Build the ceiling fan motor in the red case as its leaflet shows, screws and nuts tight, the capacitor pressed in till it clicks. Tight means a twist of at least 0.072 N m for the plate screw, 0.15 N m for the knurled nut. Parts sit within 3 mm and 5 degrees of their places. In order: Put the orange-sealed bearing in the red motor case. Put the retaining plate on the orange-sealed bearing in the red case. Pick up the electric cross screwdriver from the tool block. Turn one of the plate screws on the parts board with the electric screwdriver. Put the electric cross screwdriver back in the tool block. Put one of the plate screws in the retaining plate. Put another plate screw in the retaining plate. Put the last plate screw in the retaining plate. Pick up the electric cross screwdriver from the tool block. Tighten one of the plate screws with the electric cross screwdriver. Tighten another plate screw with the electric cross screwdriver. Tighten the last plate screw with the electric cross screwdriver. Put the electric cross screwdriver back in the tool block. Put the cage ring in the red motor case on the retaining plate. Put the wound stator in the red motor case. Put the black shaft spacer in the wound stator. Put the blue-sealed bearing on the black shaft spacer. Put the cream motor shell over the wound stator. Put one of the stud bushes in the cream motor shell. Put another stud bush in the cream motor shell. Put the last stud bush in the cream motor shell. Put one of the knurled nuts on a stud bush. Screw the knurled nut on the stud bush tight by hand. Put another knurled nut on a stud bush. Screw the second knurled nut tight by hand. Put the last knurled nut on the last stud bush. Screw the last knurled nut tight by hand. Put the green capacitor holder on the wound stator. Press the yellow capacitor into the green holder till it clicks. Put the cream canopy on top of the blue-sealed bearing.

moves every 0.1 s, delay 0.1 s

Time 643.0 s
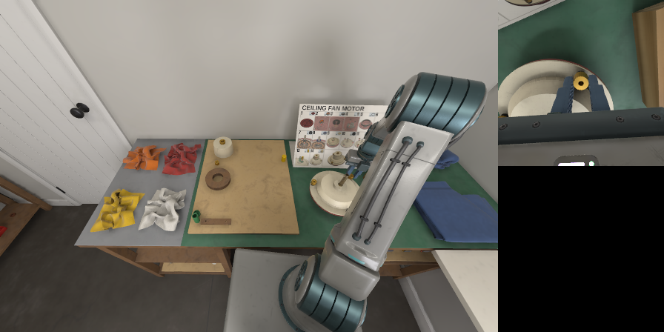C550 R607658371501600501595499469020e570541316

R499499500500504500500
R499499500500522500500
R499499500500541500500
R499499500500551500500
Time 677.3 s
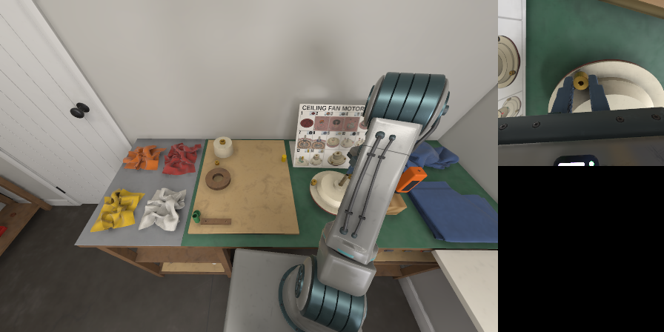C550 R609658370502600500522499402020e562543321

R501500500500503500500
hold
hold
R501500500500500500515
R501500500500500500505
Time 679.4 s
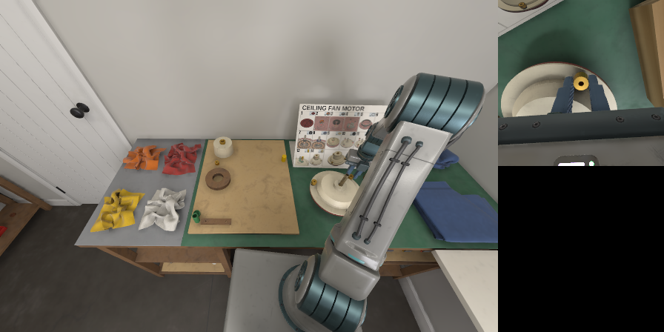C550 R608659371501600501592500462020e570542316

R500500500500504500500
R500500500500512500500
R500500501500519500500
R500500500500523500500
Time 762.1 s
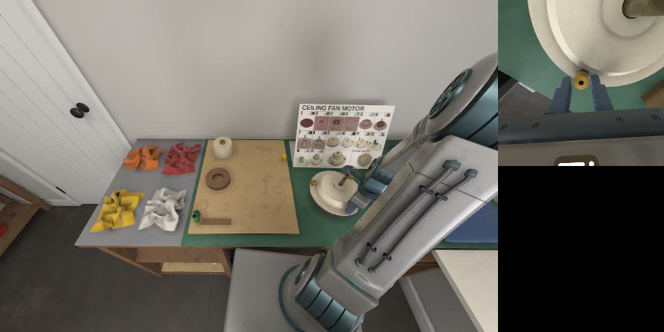C550 R592658331499600501576500565026e563526292

hold
hold
hold
R500500500500502500500
R500500500500517500500
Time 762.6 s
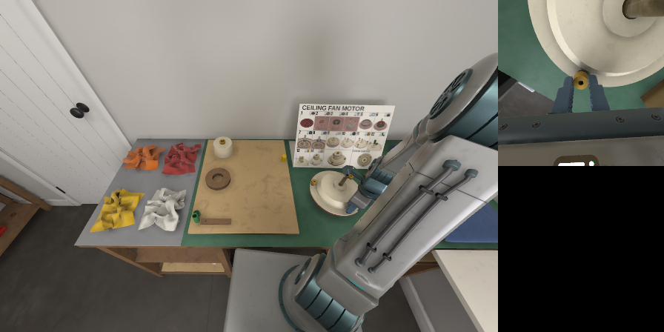C550 R592658331499600501576500565020e563526292

R500500500500536500500
R500500500500548500500e488500509
R501500500500550500500
R501500500500550500500
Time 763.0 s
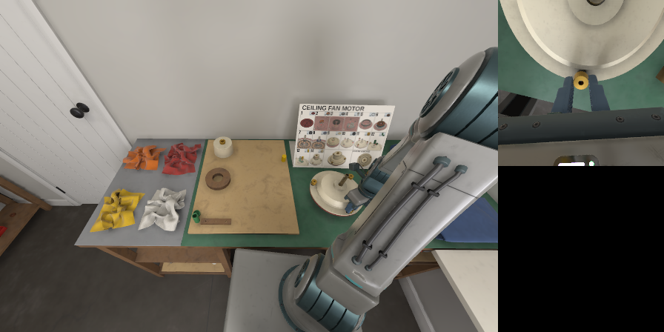C550 R592658331500600502596500526020e560526294

R501499500500549500500
R501499500500534500500
R501499500500514500500
hold
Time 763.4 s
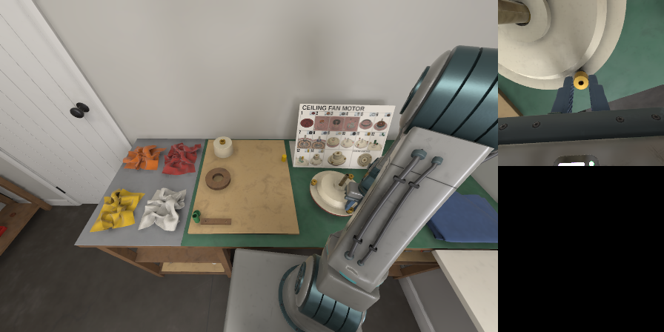C550 R593658332501600502593500463020e557526297

hold
R501499500500500500514
R501499500500500500505
hold
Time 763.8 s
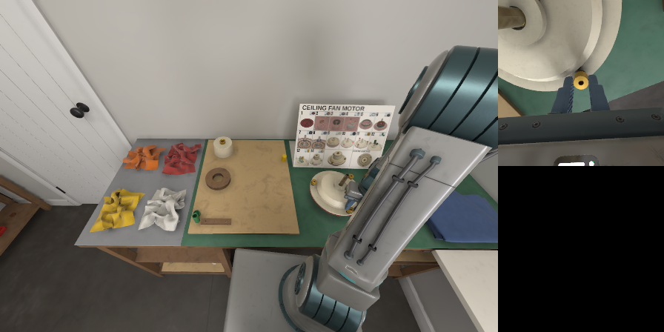C550 R593658332501600502592500460025e557527297

hold
R499500500500492500500
R499501500500473500500
R500501500500457500500
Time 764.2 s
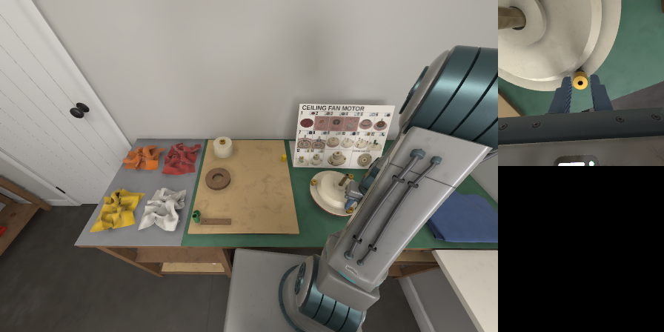C550 R593657332501600502593500464025e557526297

R500500500500451500500
R500500500500450500500
R500500499500450500500
R500500499500457500500
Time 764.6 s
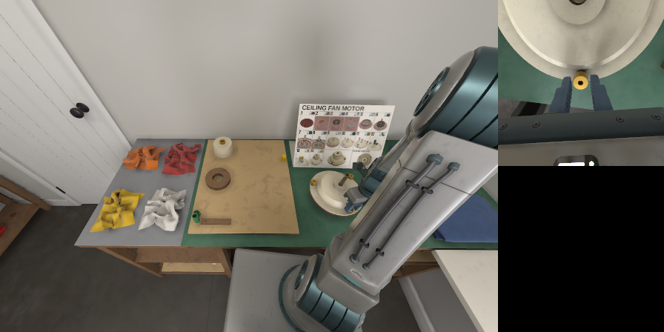C550 R592658331500600502595500530025e561526294

R500500500500476500500
hold
hold
R500500500500501500475
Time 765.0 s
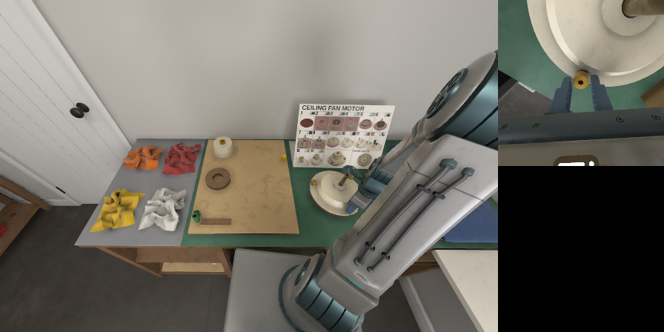C550 R592658331499600501576500565025e563526293

hold
hold
hold
R500500500500507500500
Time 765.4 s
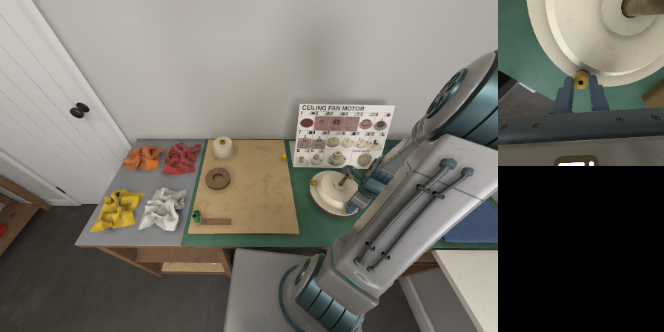C550 R592658331499600501577500564020e563526293

R500500500500526500500
R500500500500543500500
R500500500500549500500
R500499500500549500500
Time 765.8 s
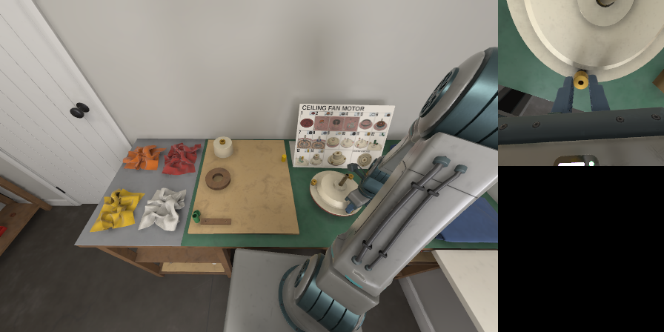C550 R592658331499600502594500535020e561526294

R500499500500550500500
R500499501500542500515
R500499501500523500505
R500499500500507500500
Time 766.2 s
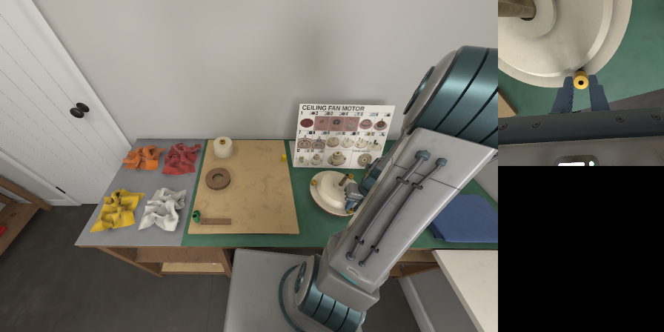C550 R593658332501600502594500467025e558526297

hold
R500500500500492500500
R500500500500474500500
R500501500500458500500
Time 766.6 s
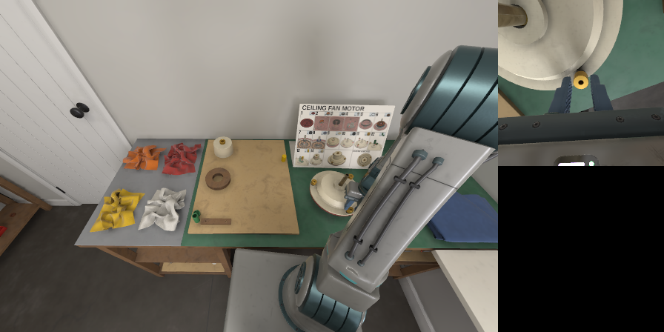C550 R593658332501600502594500465025e557526297

R500501499500451500500
R500500499500450500500
R500500500500451500500
R500500500500458500500
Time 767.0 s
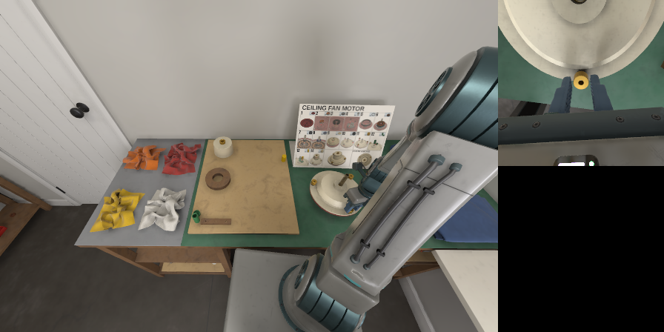C550 R592658331500600502595500530025e561526294

R500500501500477500500
hold
R500500500
R500500500500500500475
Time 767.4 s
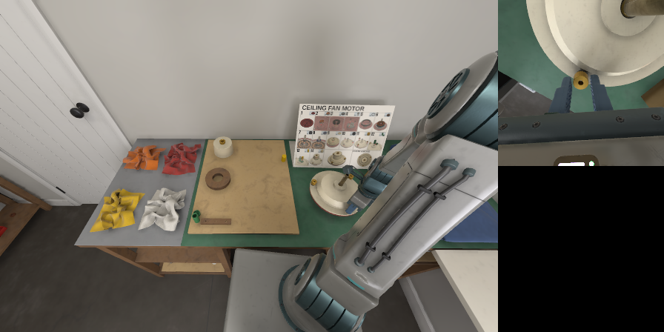C550 R592658331499600501577500564025e563526292

hold
R500500500
hold
R500500500500508500500
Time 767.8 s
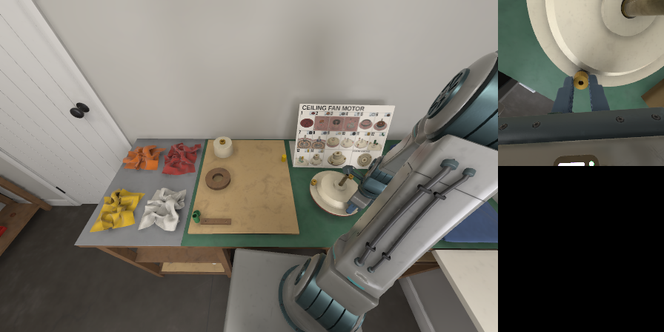C550 R592658331499600501577500564020e563526292

R500500500500526500500
R501500500500542500500
R501500500500548500500
R501500500500549500500
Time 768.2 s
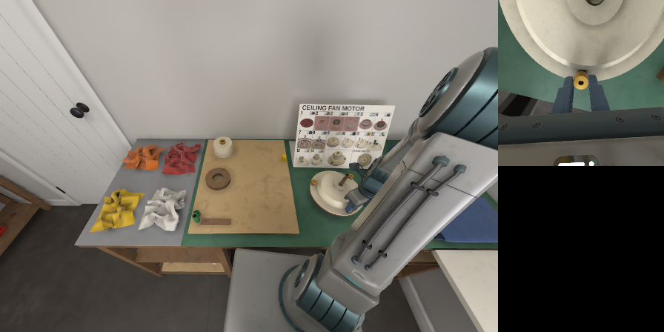C550 R592658331500600502597500526020e561526294

R501500500500549500500
R501500501500542500500
R501499501500523500500
hold
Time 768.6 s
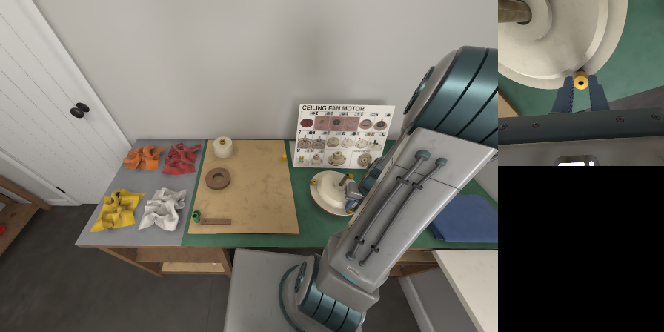C550 R593658332501600501593500463020e558526297

hold
R501499500500500499515
R501499500500500499506
R500500500500498500500
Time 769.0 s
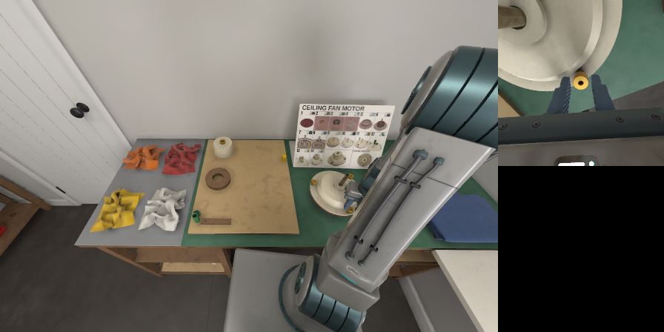C550 R593658332501600501592499461035e557527297

R500500500500483500500
R500500501500464500500
R500500500500454500500
R500500500500452500500
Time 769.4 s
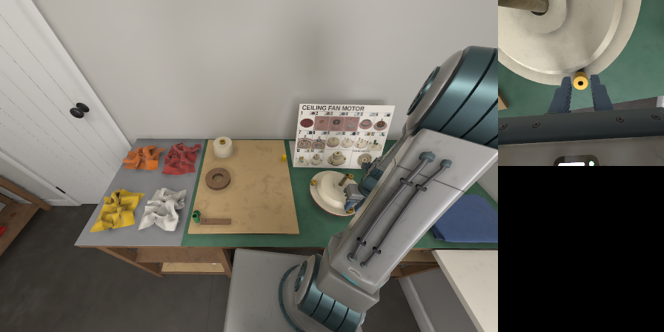C550 R593658332501600502600499495026e559526296

R500500499500451500500
R500501499500452500500
R500501499500467500500
R500500500
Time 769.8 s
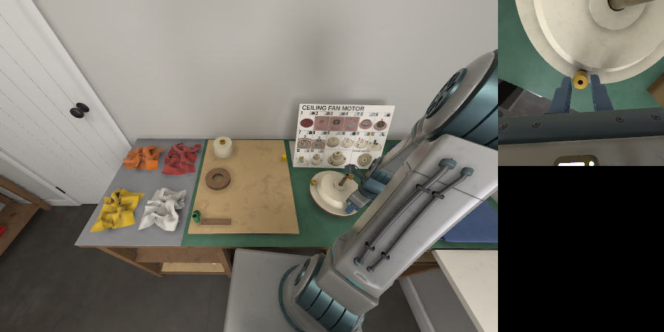C550 R592658331500600502580499559026e562526293

hold
R500500500500500500474
R500500500
hold
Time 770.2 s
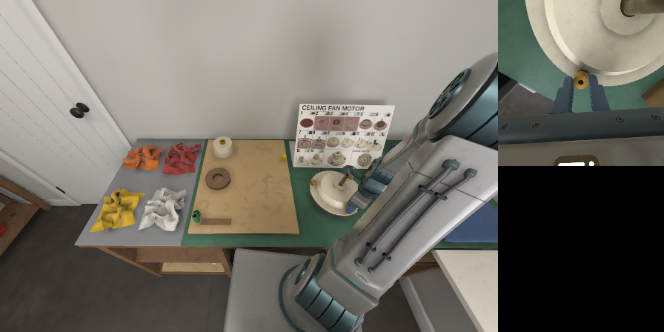C550 R592658331499600502577499564021e563526292

hold
R500500500500502500500
R500500501500516500500
R500500501500535500500e492500507
R500500501500546500500e489500509
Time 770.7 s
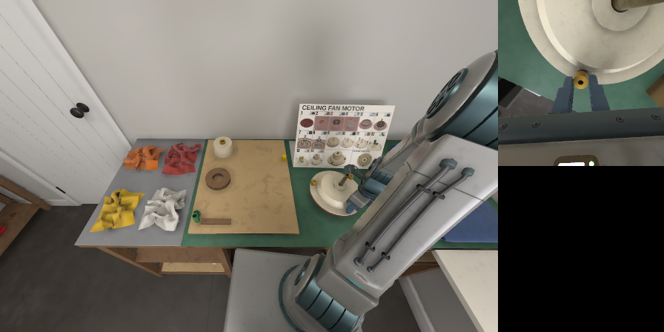C550 R592658331500600501586500550020e563526293

R500500501500548500500
R500500501501549500500
R500500501501548500514
R500499501500533500505
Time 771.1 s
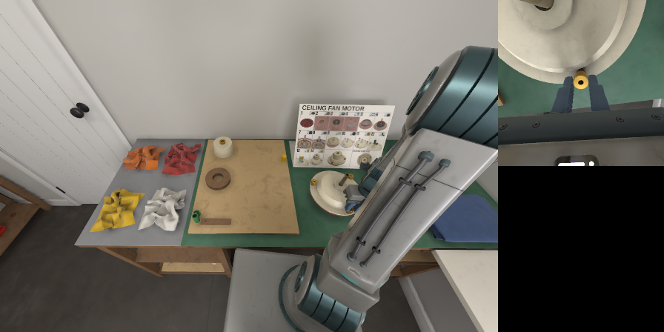C550 R593658332501600502598500482020e559526296

R500500500500512500500
R500500500500487500500
R500501500500465500500
R500500500500454500500
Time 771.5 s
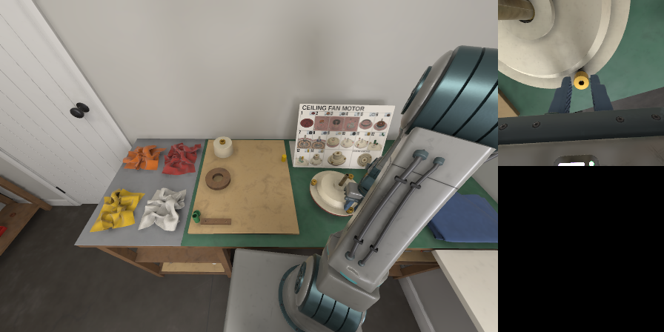C550 R593658332501600502597500477025e558526297

R500500499500452500500
R500500500500452500500
R500500500500453500500
R500500500500468500500
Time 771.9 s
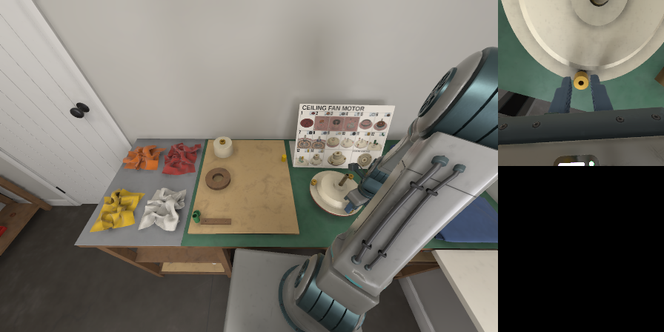C550 R592658331500600502589500546025e561526294

R500500500500487500500
hold
R500500500500500500474
hold
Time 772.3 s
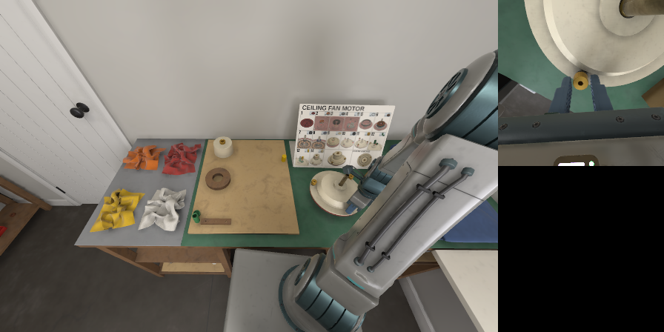C550 R592658331499600502578500563025e563526293

hold
hold
R500500500500501500500
R500500500500516500500
R500500500500535500500
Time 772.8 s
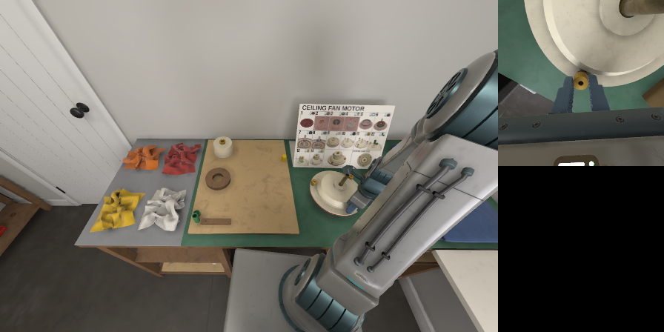C550 R592658331499600502579499561020e563526293

R500500500500545500500
R500500500500547500500
R500500500500548500500
R500499500500547500500
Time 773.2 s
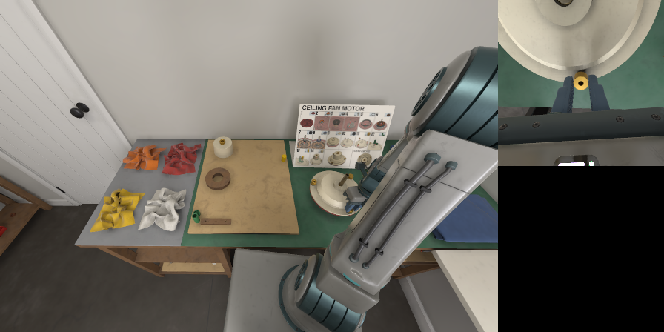C550 R593658332501600502600499500020e560526295

R500499500500532500500
R500499500500513500500
hold
hold
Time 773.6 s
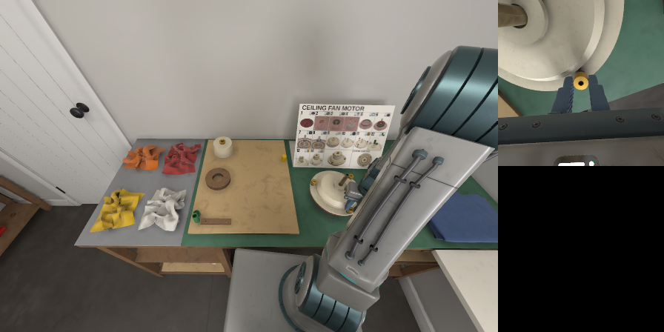C550 R593658332501600501593499463020e557527297

R500499500500500500514
R500499500500500500505
hold
hold
R500500499500493500500
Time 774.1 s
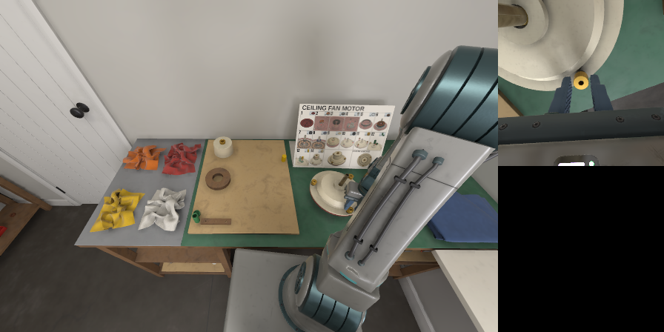C550 R593658332501600501593499463025e557527297

R499500499500475500500
R499500499500459500500
R500500500500453500500
R501500500500453500500
